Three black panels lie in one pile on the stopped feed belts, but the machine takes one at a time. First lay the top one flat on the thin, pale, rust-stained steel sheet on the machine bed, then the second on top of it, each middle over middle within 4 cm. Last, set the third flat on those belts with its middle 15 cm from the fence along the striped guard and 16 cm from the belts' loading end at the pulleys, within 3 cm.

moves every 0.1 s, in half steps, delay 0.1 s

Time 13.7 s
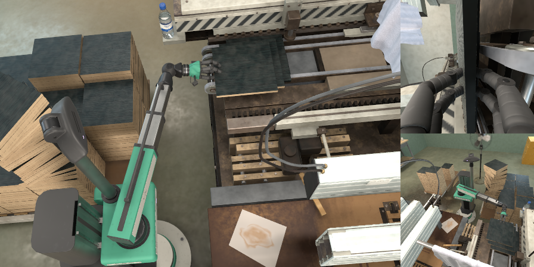C563 R498894535599514507486599499008t518489646i518513646m482513647r482488646e432885506

R504458499501500480500
R504444501501500474500m500460473
R511438500503500471500
R513438502503500471500t500529483i500463476m500463476r500541471
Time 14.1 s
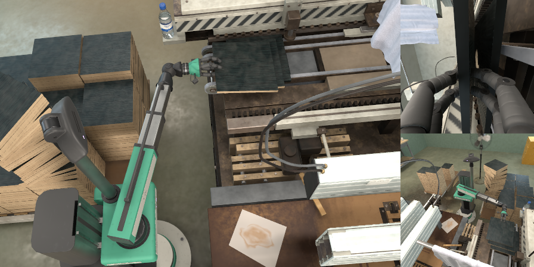C563 R499883535600497507503600500008t518486647i518510644m482510644r482486647e433885506

R506436500503500471500t500530482i500465479m500465479
R493436498502500470500
R486442496502500470500
R487456498501500474500
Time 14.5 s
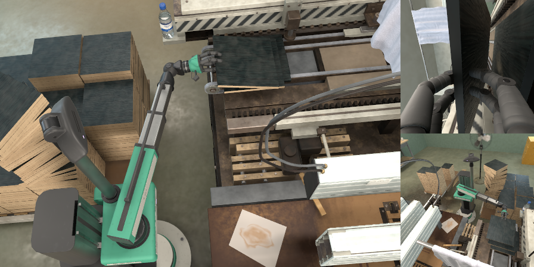C563 R499873535598479507521598501009t518485648i518510644m482510644r482485648e433885506

R491468499i500465480m500465480r500544469
R496476499500500489500
R501482497500500489500
Re504498499
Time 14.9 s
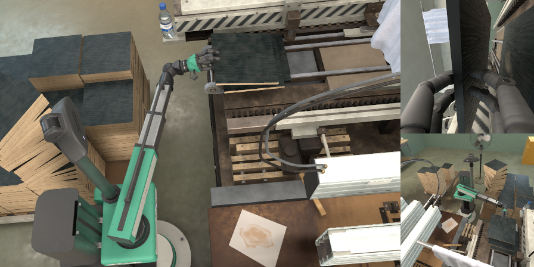C563 R498871535597475507525597502009t518485647i518511644m482510644r482485648e433886506

Rt500532480m500466480r500544467e502494499
Re500490500
Ri500466481e500490500
R501484497e504490499
R505484483500504494500e504488492
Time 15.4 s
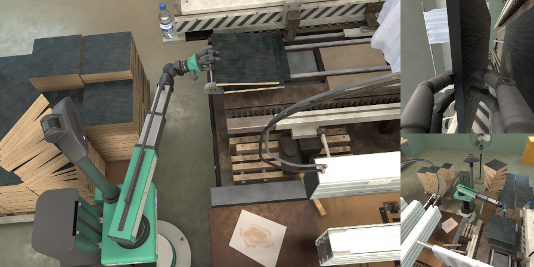C563 R498871535597475507525597502009t519485647i518511644m482510644r482485648e433886506

R510486469500508494500e507490485
R514488450502512493500e512492474
R520490436500514494500e516492467
R526490418500518494500m500466481r500545466e521492457
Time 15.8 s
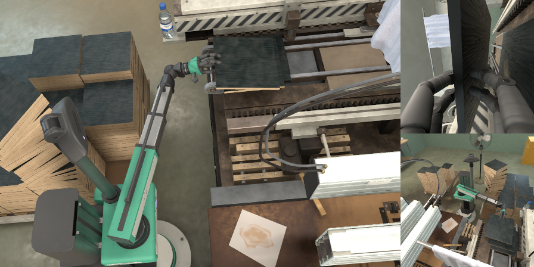C563 R500872527597476500524597500010t519485647i518511644m482510644r482485648e435886501

R528492405500522494500e526492453
R530494400501524496500e527492450
R529494398501524496500e529490449
R529494398501524496500e531490449
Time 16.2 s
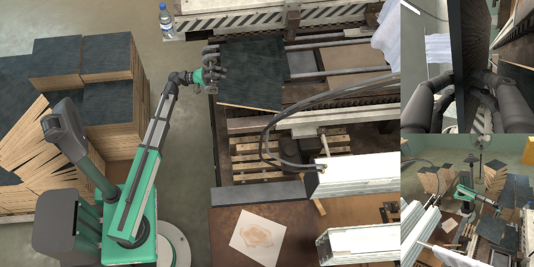C563 R506873505596479484521598497010t519485647i518511644m482511644r482485648e441886489

R528494399501524496500e531490451
R528494401501524497500t500532480i500466482m500466482r500545465e533488450
R528496399501524497500e535490449
R528496399499524496500e535492449
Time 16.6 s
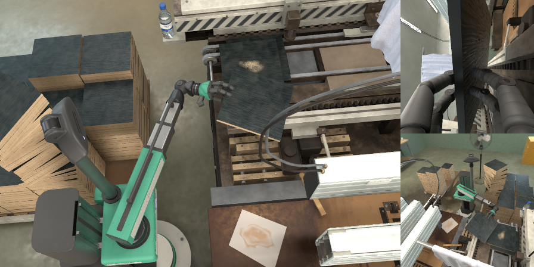C563 R513876482593483466516599495010t519486647i518512645m482511645r482486648e448886478

R526496400499524498500e537492449
R526498400501524497500e539490448
R526498400501524497500t500532480i500464480m500464480r500544465e538492446
R526500400500524500500e540492445
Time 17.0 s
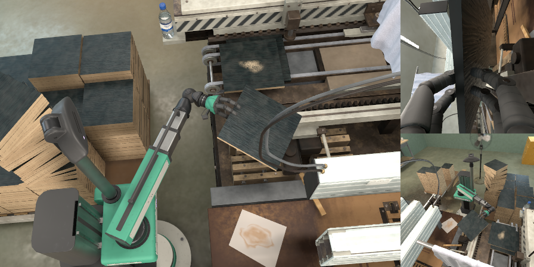C563 R518879458585488449511599495010t519486647i518512646m482512646r482486648e456886465

R523500398500524500500e540490445
R523502398502524499500e541492443
R524504400502524499500e544492444
R524504400503524501500e543492442
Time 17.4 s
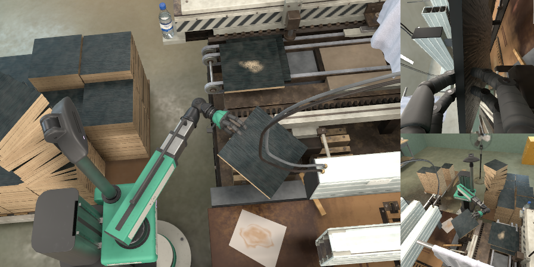C563 R523883435575495434505600498010t519486647i518513646m482512646r482486648e466886453

R522506401503522501500e545492441
R522508401503522501500e544494440
R522510401503524501500r500544464e549494440
R522510401505524502500e551494439
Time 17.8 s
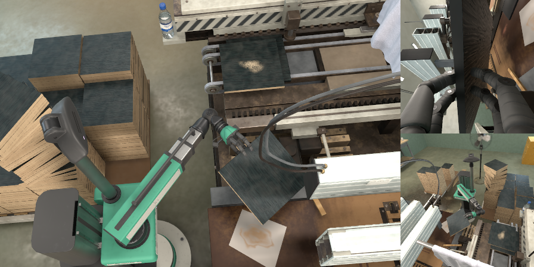C563 R528888412562503421500600503010t519486647i518513646m482512646r482487648e476886439

R522510401505522502500e550492438
R522512401505522502500e551494435
R520512402505524502500e553496434
R520512402507524502500e555496434
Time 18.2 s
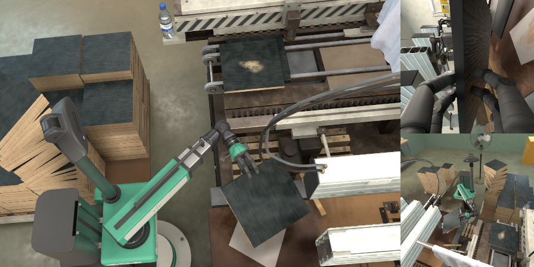C563 R532893389546513412496599512010t519487647i518513646m482512646r482487648e487886424

R520512402507524502500
R521512405507522502500
R521512410507522502500
R517508424504518501500
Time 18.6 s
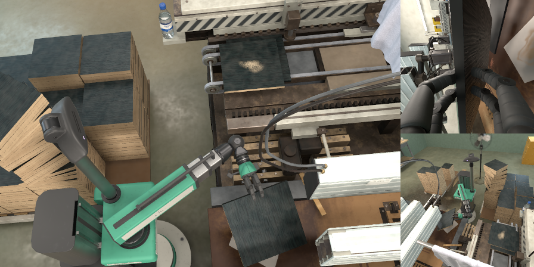C563 R536899367529523407496597523010t519487647i518513646m482512646r482487647e499885408

R514504438502514499500
R509498454500512500500
R506496470500508500500
R504492486t499531479i500463480r500544463
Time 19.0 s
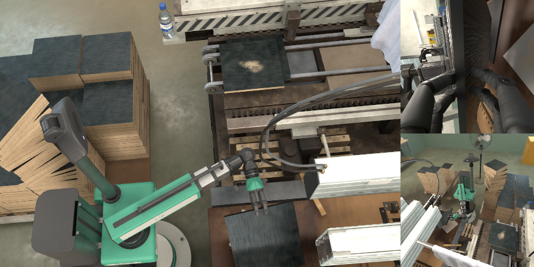C563 R538903354518529406497596529010t519487647i518513646m482513646r482487647e506885399

hold
R500488500493500498500
R500486500491500499500
R501486502490500501500
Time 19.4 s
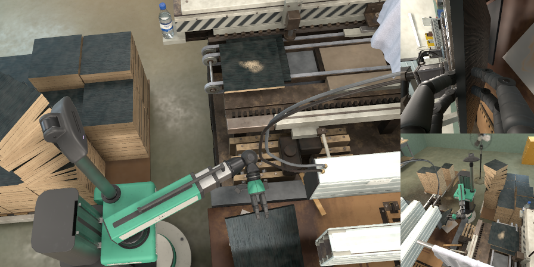C563 R539903353517530406498595530010t518487646i518513646m482513646r482487647e506885399

R499488503490500501500
R498488501490500501500
hold
hold
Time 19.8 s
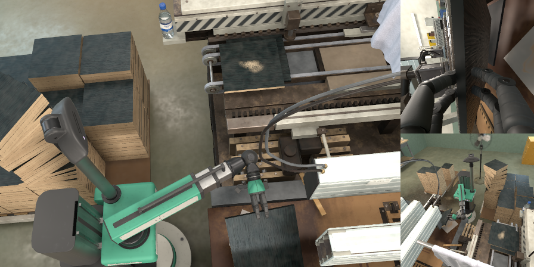C563 R539903353517528405496596528010t518487646i518513646m482513646r482487647e506886399

hold
R500496500
R500514500e500520500
R500530500e501534502
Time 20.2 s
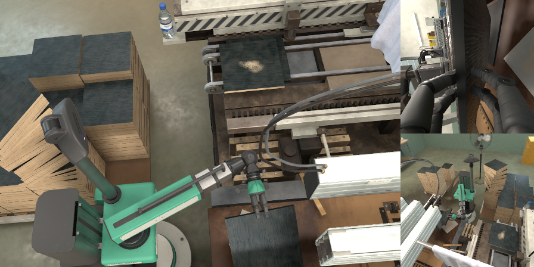C563 R539906353517528405496596528010t518487646i518513646m482513646r482488647e506889399

R498538501e501542502
R498538501492500501500e501544502
R500534500e501542502
R500522500e501532502
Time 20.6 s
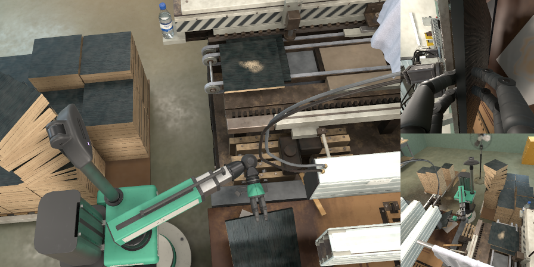C563 R539917353516529406495596528010t518487646i518514646m482513646r482488647e506899399

R498504501e499512503
Re498496501
hold
hold
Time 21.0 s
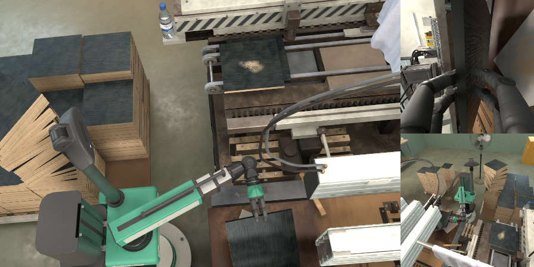C563 R539919353516528405495596527010t518487646i518514646m482513646r482488647e506901399

hold
R499494504496500499500
R498502507500500500500e501490502
R498510511504500501500e499488503
R496516518509500501500e498490507
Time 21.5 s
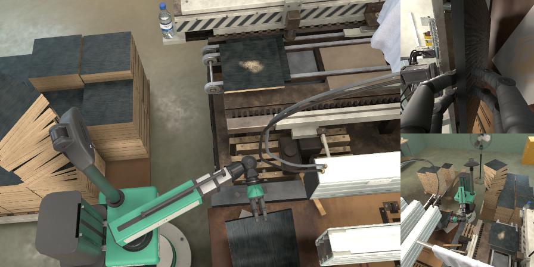C563 R539921354516532406495595531010t518488646i518514646m482513646r482488647e506901400

R495524527511500502500e500490511
R494528532514500504500t501529481e498492511
R494534532518500504500e498492507
R494540530520500503500t501526483i500460477m500461477r500541466e498494501
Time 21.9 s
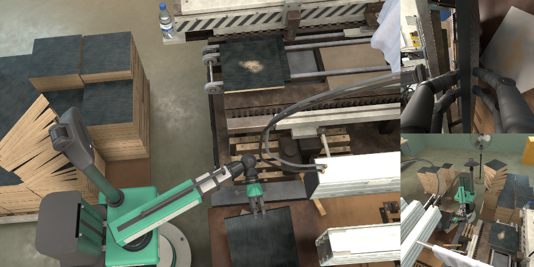C563 R538928359515544411492590543009t518491644i518515648m482515647r482490645e506901402

R494540525522500503500t500525485i500458475m500459476r500539468e497496497
R495538523522498503500i500456473e499494492
R497530516518498504500e499494490
R498522511512500504500t500521487i500456473m500456472r500536472e500496489
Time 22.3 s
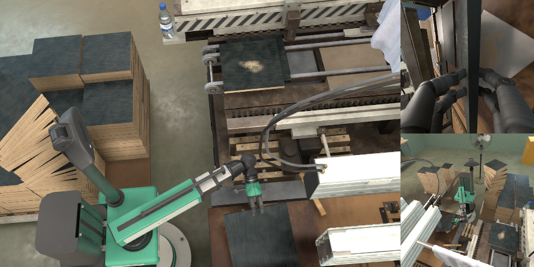C563 R537937365514559421490581558007t518495642i518518649m482517649r482494642e506901401

R498512507507500502500e502496493
R499506504t500519488i500454471r500535473e498496494
Re498496494
Rt500518489i500454470m500454470r500535474
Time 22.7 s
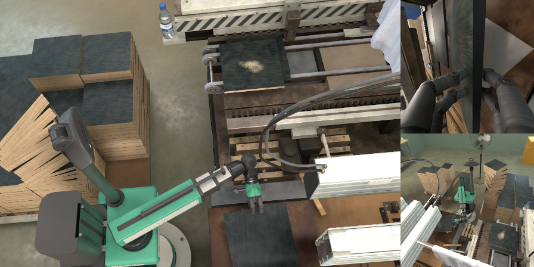C563 R537940366513563423489578562007t518496641i518518650m482518649r482494641e506901401

R499506503507500502500t500514492i500463480m500463480r500528482
R497514510511500502500t500505497i500486495m500486495r500510495
R497520516514500504500t500499500i500501500m500501500r500499500
R500526511516500503500t500497501i500501500m500501500r500497501
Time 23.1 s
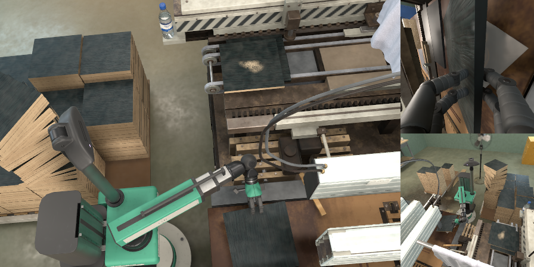C563 R536942368513567427489574566009t518496641i518521650m482521650r482495641e506900401

R501526502518500504500t500496501i500501499m500501499r500495501
R501526496518500504500t500495501i500501499m500501499r500495501
R501526491518500504500t500484503i500508496m500508496r500484503
R501526491520500503500t500474504i500515495m500516495r500475504
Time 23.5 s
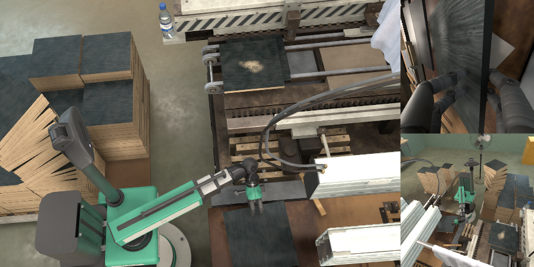C563 R537948367511577437487564576024t518488643i518527649m482527649r482488643e507900395

R502526493520500503500t500469503i500523494m500524494r500468504
R500524494520500503500t500473502i500526495m500526495r500472502
R501522496518500504500i500520496m500520496
R501520496518500502500m500511498
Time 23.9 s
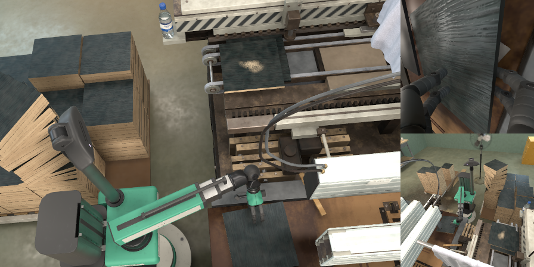C563 R537953366509586449486552584088t518453647i518558643m482558643r482454647e508900388

R501518496518500502500i500501500m500502500
R499514498516500503500i500492503m500492503
R500512500514500504500i500490504m500490504
R500510500511500502500i500491503m500491503
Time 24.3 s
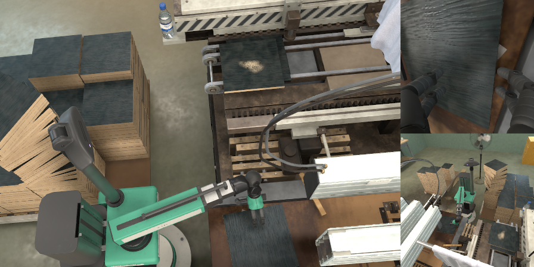C563 R537957366507591460485541590087t518451647i518554645m482554645r482452646e509900382

R500508500509498501500m500495502
R501506502507498502500i500495501m500495501
R501504502504500501500
R499504503504502501500i500496501m500496500
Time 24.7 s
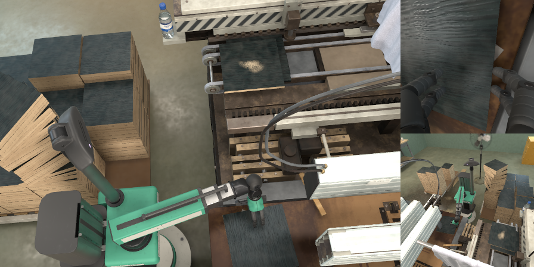C563 R537958367506594465484535592083t518451647i518550646m482550647r482452646e509900380

R499502503
R499502503
R499500504i500498500
R499500504i500499500m500501500
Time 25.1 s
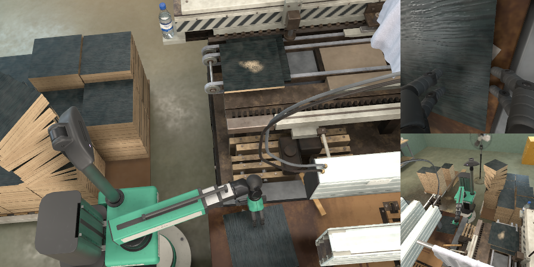C563 R536958368506594466484534593080t518451647i518548647m482548646r482452646e509901380

R499500504i500501500
R498500505
R498498507497498499500
hold
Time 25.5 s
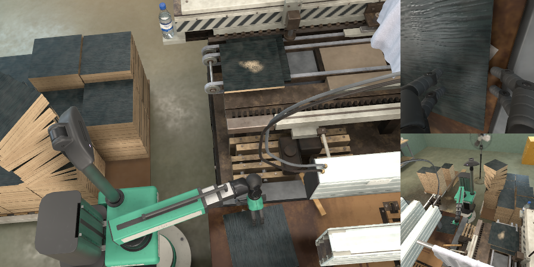C563 R536958369506594466484535592081t518451647i518548647m482549646r482452646e509900382

hold
hold
R500496500
R500484500e502484499
R500466500e503468501
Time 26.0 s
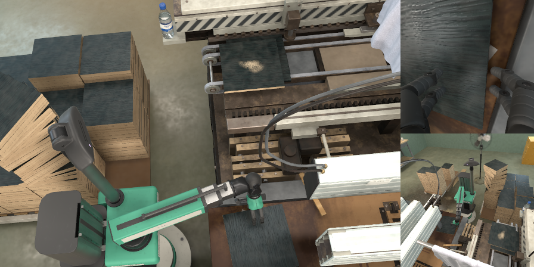C563 R536957369506594465484535592081t518451647i518548647m482549646r482452646e509899382

R500452500e501458504
R500448500e501456504
R500448500e501458504
R500456500e502458499
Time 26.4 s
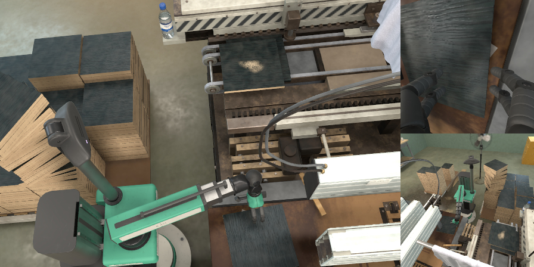C563 R536948369507593465484536592081t518451647i518548647m482549646r482452646e508889382

R500470500e503468497
hold
hold
R493498509494496500500t500503500i500499500m500497500r500503500
